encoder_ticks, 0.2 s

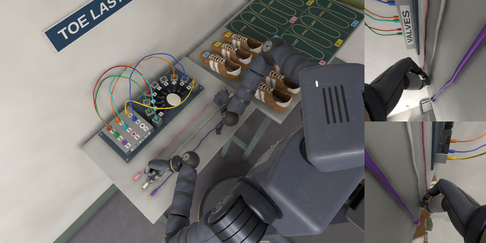R joints 73 24 -133 105 21 -102 86, 452 -255 12, 7 -78 -62, 100 8 0, 0, tips 15 40 125, 16 55 127, 6 44 70, -10 40 61, -21 40 55. L joints 11 30 -54 107 -33 -104 35, 409 285 12, -8 79 -61, -99 -11 0, 0, tips 15 -41 126, 16 -56 127, 7 -44 70, -10 -40 62, -21 -39 56. Torso joints 774. Base. Camera 110 329 1056, 35 -29 -89, -69 -73 -3
2883,2326,536,3241,2287,892,3031,0,15,40,125,16,55,127,6,44,70,-10,40,61,-21,40,55,2170,2394,1432,3270,1671,859,2449,0,15,-41,126,16,-56,127,7,-44,70,-10,-40,62,-21,-39,56,774,0,0,2048

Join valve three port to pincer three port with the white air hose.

2882,2326,536,3241,2288,894,3030,0,17,64,115,21,28,115,6,44,67,-9,40,58,-21,40,53,2169,2395,1433,3268,1674,861,2450,0,18,-67,115,22,-27,114,7,-44,67,-10,-40,59,-20,-40,54,774,0,0,2048
